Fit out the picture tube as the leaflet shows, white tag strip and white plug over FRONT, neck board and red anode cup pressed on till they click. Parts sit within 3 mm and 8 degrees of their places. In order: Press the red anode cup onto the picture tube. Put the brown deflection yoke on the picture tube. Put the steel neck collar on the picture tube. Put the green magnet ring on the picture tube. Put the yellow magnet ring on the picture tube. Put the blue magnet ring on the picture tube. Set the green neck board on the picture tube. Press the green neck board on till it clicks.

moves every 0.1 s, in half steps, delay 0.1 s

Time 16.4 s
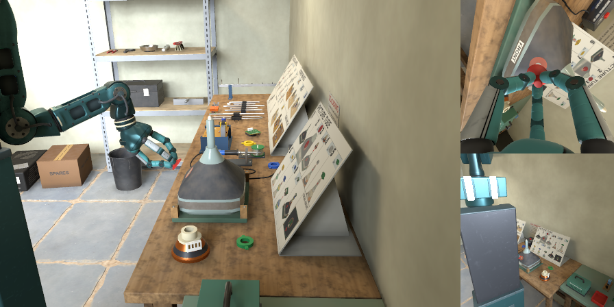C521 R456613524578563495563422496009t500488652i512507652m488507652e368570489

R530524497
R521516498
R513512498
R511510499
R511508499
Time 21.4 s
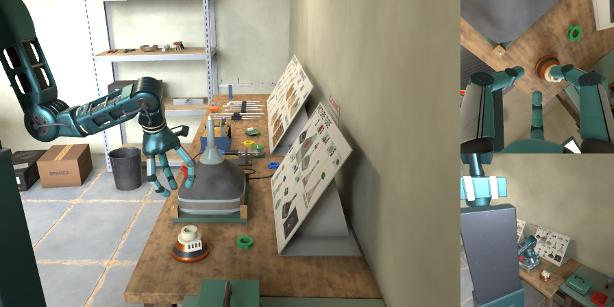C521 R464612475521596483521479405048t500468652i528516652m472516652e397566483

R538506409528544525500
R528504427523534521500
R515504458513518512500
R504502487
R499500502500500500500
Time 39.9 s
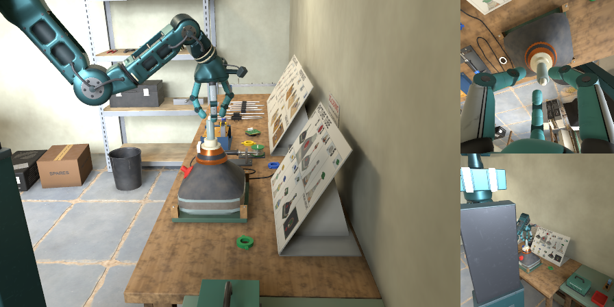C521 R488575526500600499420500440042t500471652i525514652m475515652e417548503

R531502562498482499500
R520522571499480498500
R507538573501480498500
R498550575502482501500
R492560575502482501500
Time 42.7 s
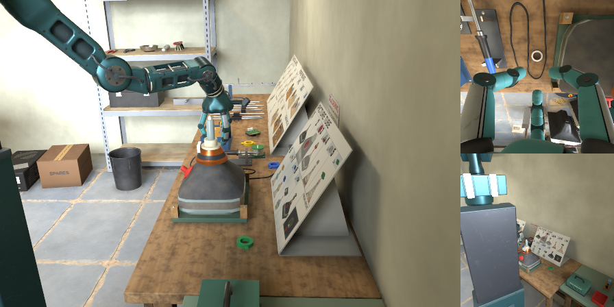C521 R488611566500600500445500416042t500471652i526515652m475515652e421547519

R500542500e500542500
R500542500e500542500
R500540500e500542500
R500536500e500542500
R500524500e498540499
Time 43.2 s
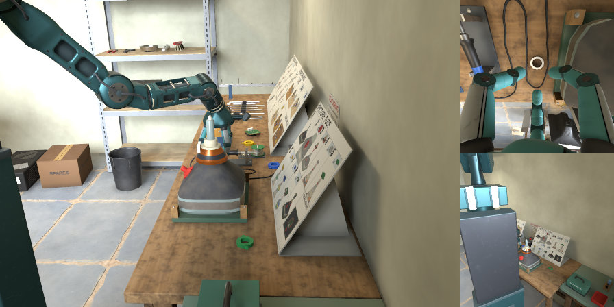C521 R488623566500600500445500416042t500471652i526515652m475515652e421561519

hold
hold
hold
hold
hold
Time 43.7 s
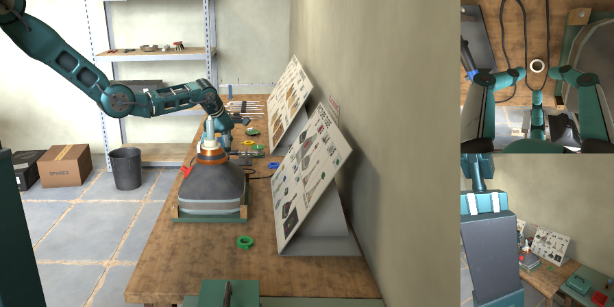C521 R488625566500600500445500416042t500471652i526515652m475515652e421563519

Rt500514500i488493500m489507500
hold
Rt500510500
hold
hold
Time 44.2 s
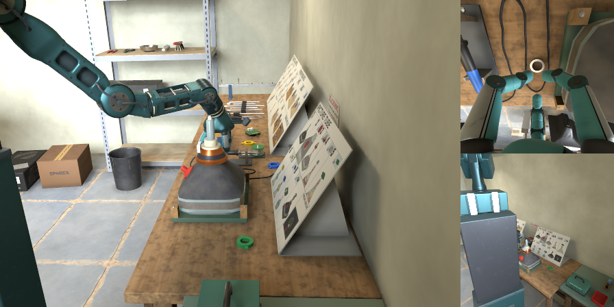C521 R488625566500600500445500416033t500484652i515508652m464521652e421563519

hold
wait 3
R506518500
R515534498
R520542498
R516542501
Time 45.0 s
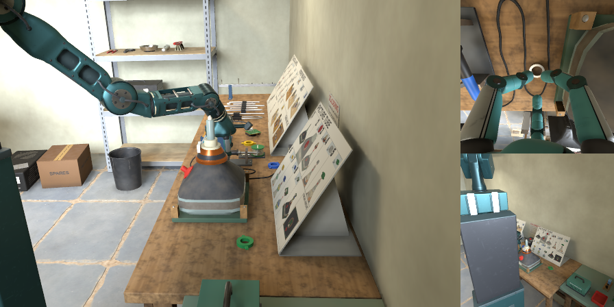C521 R490631566500600500445500416033t500484652i514508652m463521652e424560520

R508540500
R502534501
R500526500
R500522500
R498516499
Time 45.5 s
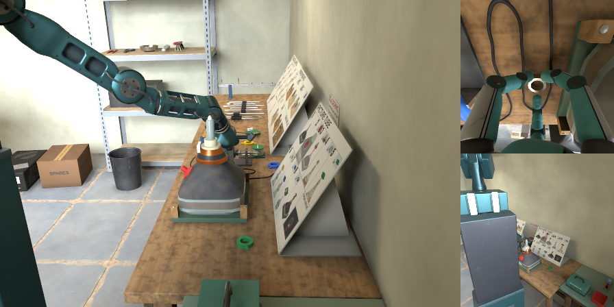C521 R491639566500600500445500416033t500484652i514508652m463521652e428555522

R500508500
R500504500
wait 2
Rm504497501
Rm503498501
Rt500499501
hold
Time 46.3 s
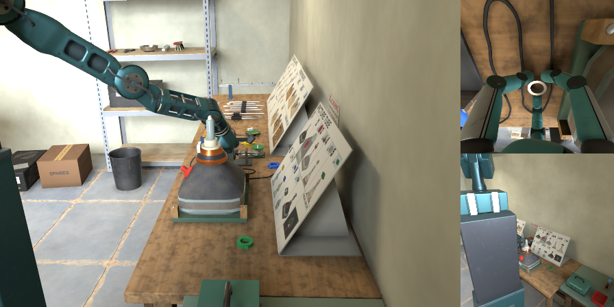C521 R491640566500600500445500416032t500484652i514508652m464521653e430552523

Rm502499501
Rt500500499
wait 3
R500502500
R500500500
Rm502499500
hold
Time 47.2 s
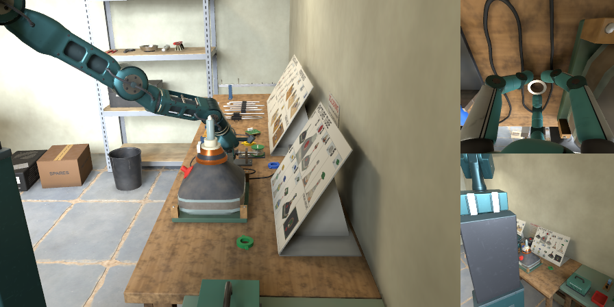C521 R491640566500600500445500416031t500484652i514508652m465520654e430553523

hold
Rm509495499
hold
hold
hold
Rt500501501
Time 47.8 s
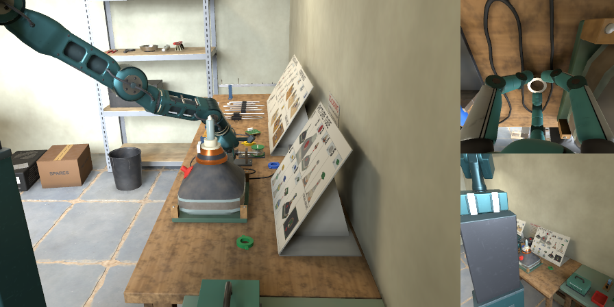C521 R491640566500600500445500416027t500484652i514508652m471517654e430553523

Rt500502501
Ri499499500
Rt500503500i498499500
Rt500502499
hold
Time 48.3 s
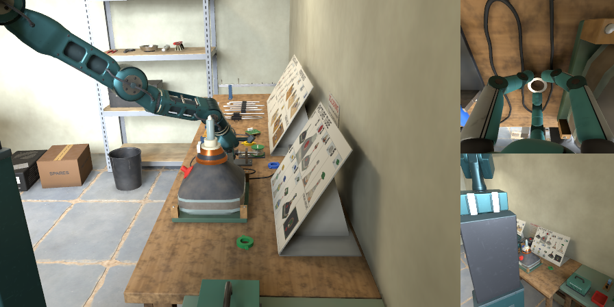C521 R491640566500600500445500416027t500485653i514508653m471517654e430553523

hold
R500492500
R500480500
R500460500
R500444500
R501426496
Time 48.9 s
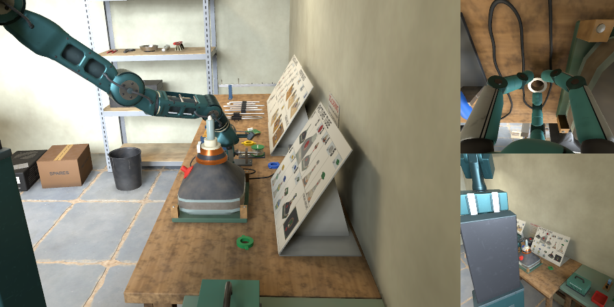C521 R491634566500600500445500416027t500485653i514508653m471517654e425559521

R502412492500502500500
R504402480500506500500
R505398470499508502500
R504398457498508501500
R504398453498510501500
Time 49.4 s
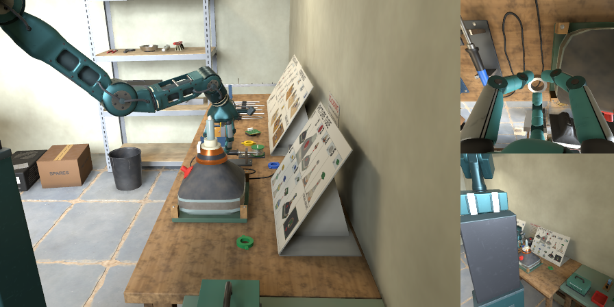C521 R492613562500600500442500418027t500485653i514508653m471517654e423562518

R504402447499512502500
R503404442500512500500
R498406437500512500500
R495410434499512502500
R494416429499512502500
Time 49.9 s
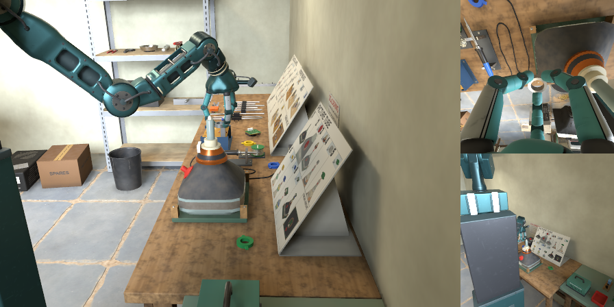C521 R492585546500600500433500425027t500485653i514508653m471517654e427561512

R491424426498512499500
R487436427498512499500
R483454430499510502500
R481478440499508502500
R480500450500506500500
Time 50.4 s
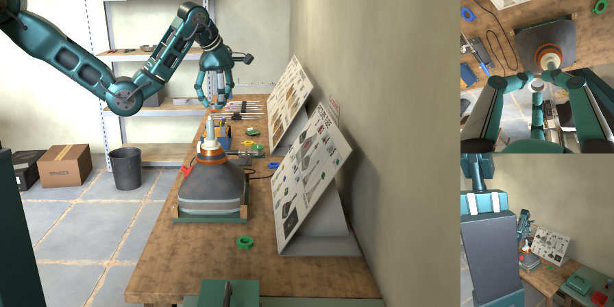C521 R489570528500600500426500432027t500485653i514508653m471517654e431559506

R486506471
hold
hold
hold
hold
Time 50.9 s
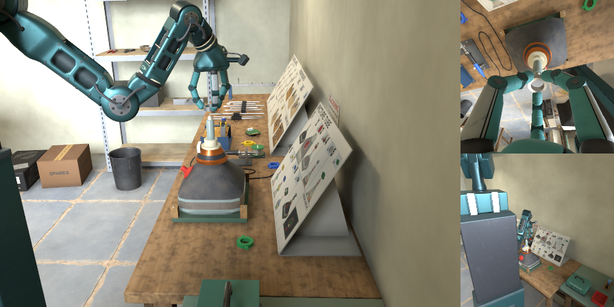C521 R486570522500600500425500434027t500485653i514508653m471517654e429561502

R500512500
R498522499
R498526499
R500524500
R500522500
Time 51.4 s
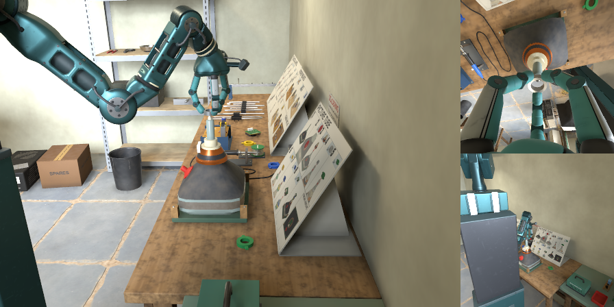C521 R486574522500600500425500434027t500485653i514508653m471517654e427563502

R500520500
R500518500
R500520500
R498530499
R500542500
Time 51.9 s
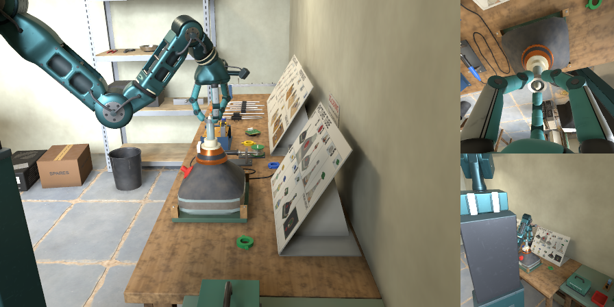C521 R486580522500600500425500434027t500485653i514508653m471517654e424566501

R500548500
R500548500
R500534500
R500520500
R500508500
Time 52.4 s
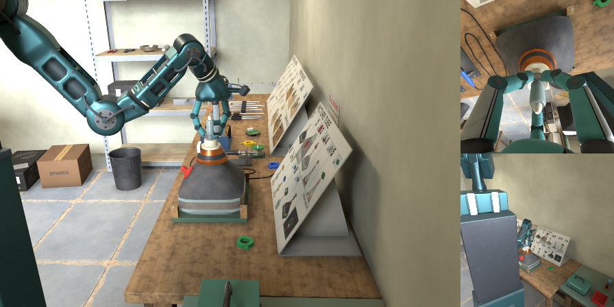C521 R486590522500600500425500434027t500485653i514508653m471517654e419569500

hold
hold
Rt500496501i503502501m501499500
Rt500480505i517510505m490506503
Rt500456505i538522505m473516503
Rt500446500i550529499m461522499
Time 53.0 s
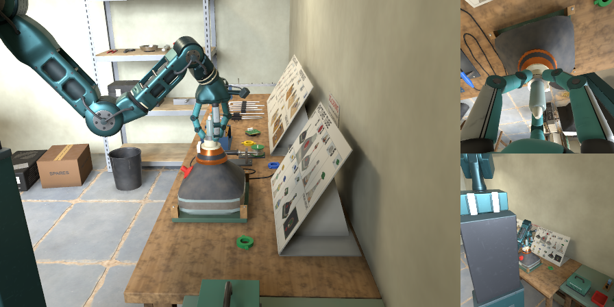C521 R486591522500600500425500434037t500478655i519511655m469518655e419570500

Rt500453494i542524494m467519495
hold
Rm492505497
hold
hold
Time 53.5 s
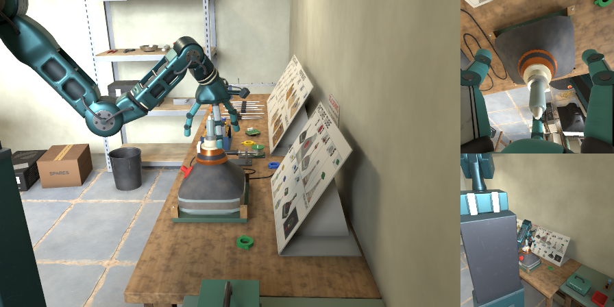C521 R486591522500600500425500434148t500416653i572541653m428541653e419570500

hold
hold
R500480500t500509500i495497500m505497500
R499460502t500513500i490494500m510494500
R499438502t500512500i490494500m510494500
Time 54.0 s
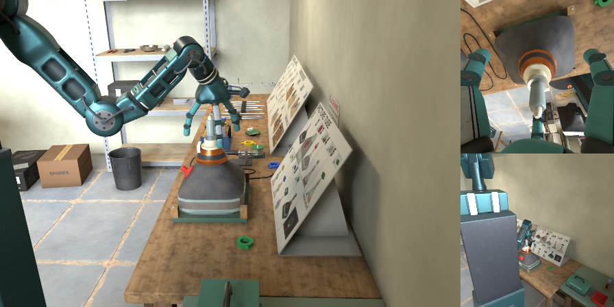C521 R486590521500600500425500434148t500418653i571541653m429541652e419569500

R499430496500502500500t500508500i491495500m510494500
R501448475499504502500t500505500i491495500m510494500
R504478453501508502500t500504500i490494500m510494500
R506510433501512502500t500505500i491495500m510494500
R510534419499514502500t500507500i490494500m510494500
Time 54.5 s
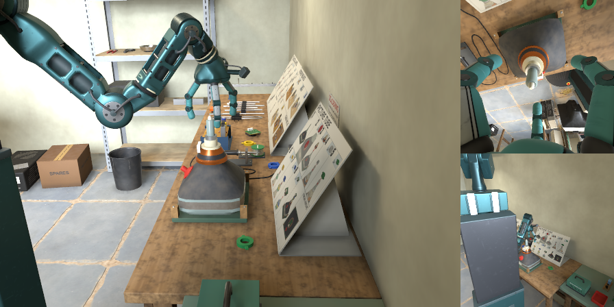C521 R486577517500600500423500436112t500433653i555532653m446531653e426565499

R515554415499518502500t500508500i490494500m510494500
R519566416499522502500t500509500i490494500m510494500
R522574421500526500500t500509500i490494496m510494494
R524576426498526499500t500508500i490494491m510494490
R526580428498528499500t500508500i490494487m508495489
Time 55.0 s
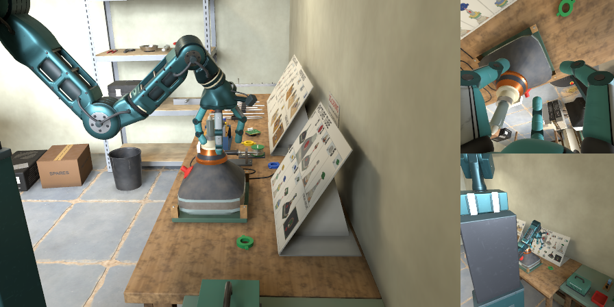C521 R491591496498600501413499451080t500445653i540523652m462522651e421569489

R527582431499528498500t500511495i496498493
R529584431499528498500t500512491i497498494m503498495
R528584433499526498500t500511488
R530584434499524498500t500505494
R529582438499522498500t500503495m500500499
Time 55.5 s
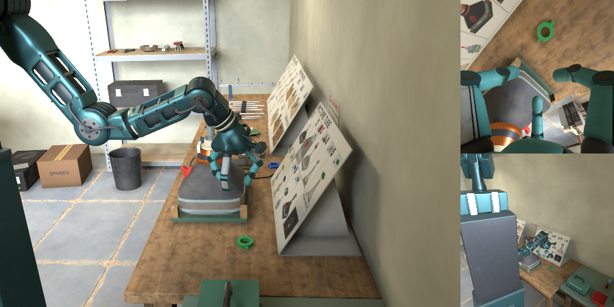C521 R498612477498600501403498475053t500463644i529517639m471517639e419570483

R527572445497518497500t500503498i499499499
R522558456497514497500t500506500i491495496m508495496
R514534475t500499502i500500499m499500500
Rt500501498i499500500m501499500
Rt500499497i504503502m496502502
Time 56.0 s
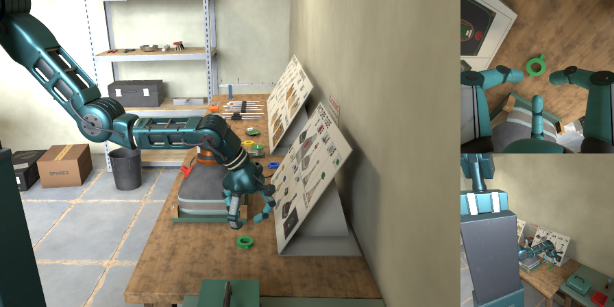C521 R504630464499600500401499489045t500467641i526515636m474515637e423566478

R499498502501500498500
hold
hold
R502520501
R501540502500498500500
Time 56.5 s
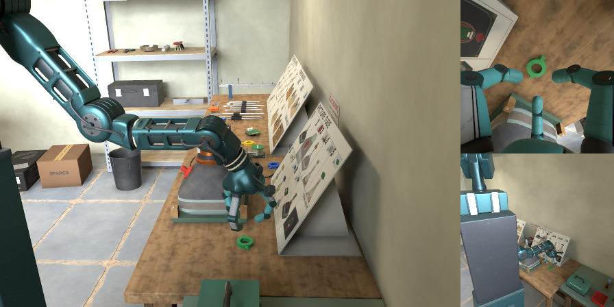C521 R504630464500600500401500489049t500467638i529516638m472516638e423566478

R501548504
R501546502
R499544502500498500500
R500538500
R500526500
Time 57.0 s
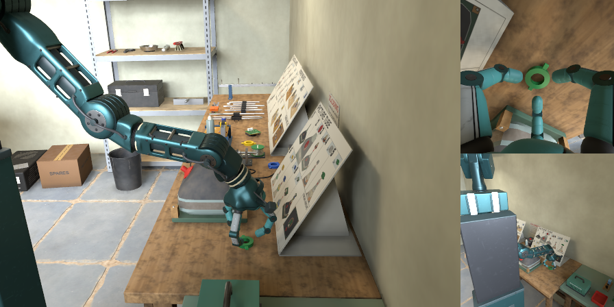C521 R505642465499600500401499487049t500467638i529516638m471516638e427563478

R498516499
R500506500
hold
hold
Rt500503499i498499499m502499499
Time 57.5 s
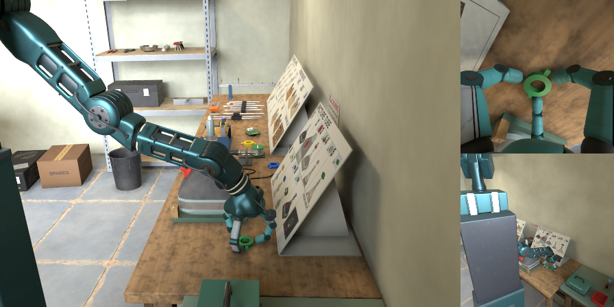C521 R505645465500600500401500487049t500467638i529516638m471517638e428561477

Rt500505499i496498499m504498499
hold
Ri496498499m504498499
Rt500504500i495497500m505497500
Rt500507500i499500500m502499500
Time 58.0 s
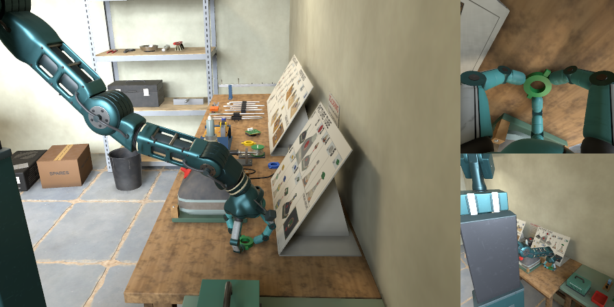C521 R505645465500600500401500487039t500472637i524514637m476514637e428562477

Rt500502499i498499499m502499499
Rt500503497i495497496m505497496
Rt500504496i492496495m508496495
R500500500i493496496m507496496
Rt500504498
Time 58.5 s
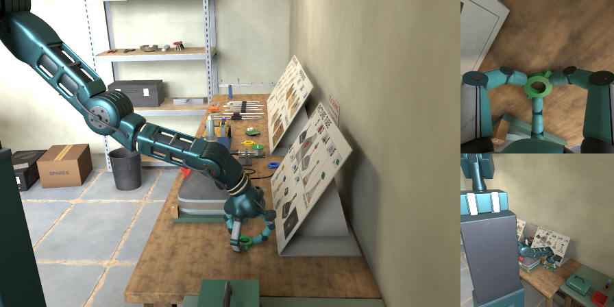C521 R505645465500600500401500487037t500474636i524514636m476514636e428562477

Rt500503499
hold
hold
R500490500e498492501
R500474500e498476501
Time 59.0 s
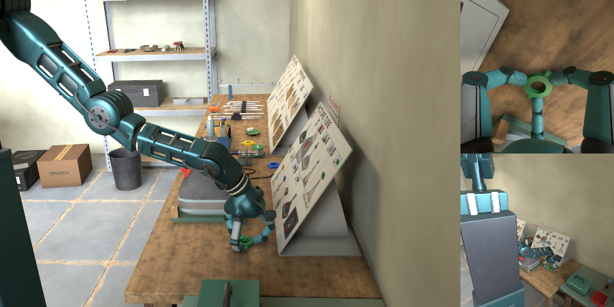C521 R505644465500600500401500487037t500474636i524514636m476514636e428561477

R500458500e496466501
R500448500e493466502
R498452499e493466502
R498458499e498462501
R500468500e502456499
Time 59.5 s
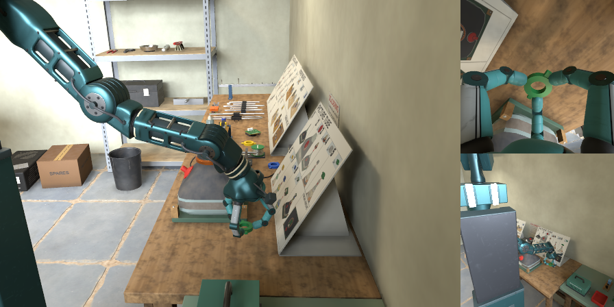C521 R504633465500600500401500487037t500474636i524514636m476514636e427554478

R500480500e509456498
hold
Ri494497497m507497497
hold
hold
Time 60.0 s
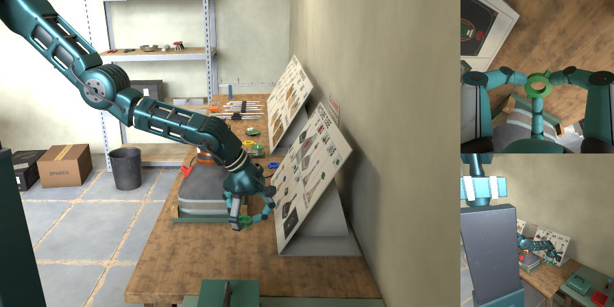C521 R504630465500600500401500487037t500474636i524514636m476514636e428547477

R499494498
R483474480i493498498m507497497
R465450462501502502500i493498498m507497497
R450432451503504505500i493498497m507497497
R445422446501506502500i493498497m507498497
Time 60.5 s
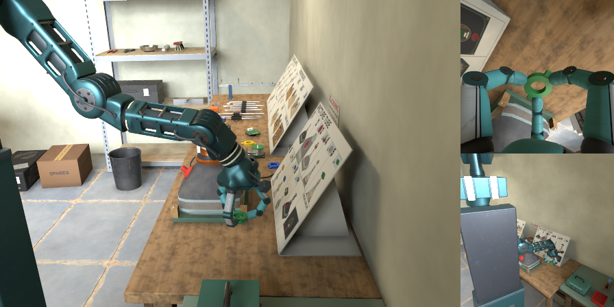C521 R499621458498600501401499488037t500474636i524514636m476514636e420553476

R441420447501506502500i493498497m507498497
R440420449501506502500i493498497m507498497
R440420449499508502500i493498497m507498497
R440422449500508500500i493498497m507498497
R438420448500508500500i493498497m507498497
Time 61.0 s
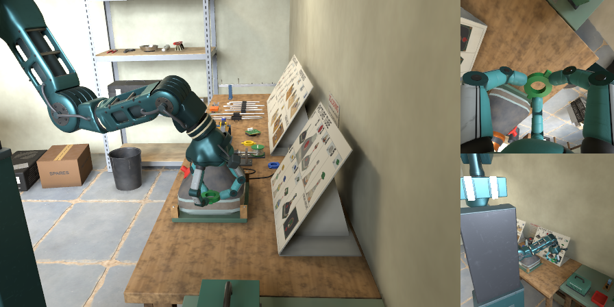C521 R483600445499600501400499495037t500474636i524514636m476514636e409559472

R439420446500508500500i493498497m507498497
R440420449500506500500i493498497m507498497
R442422449500506500500i493498497m507498497
R445424452i493498497m507498497
R451432456502504501500i493498497m507498497
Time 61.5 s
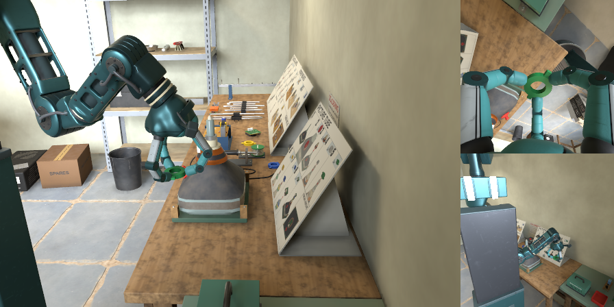C521 R469581432500600501400500500037t500474636i524514636m476514636e406559466

R469458472i493498497m507498497
R489486488499500502500i493498497m507498497
R500498500i493498497m507498497
Ri493498497m507498497
Ri493498497m507498497
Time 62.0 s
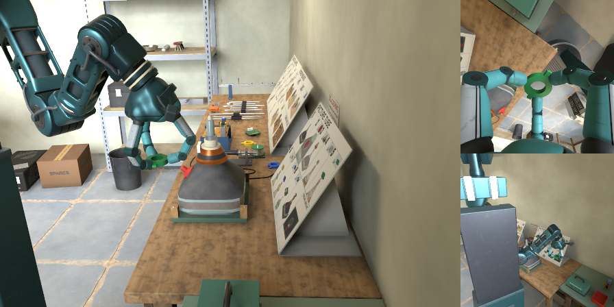C521 R463574428500600501400500501037t500474636i524514636m476514636e406557461

Ri493498497m508498497 B505500500
Ri493498497m508498497 B513500500
Ri493498497m508498497 B523500500
Ri493498497m508498497 B532500501
Ri493498497m508498497 B541500501
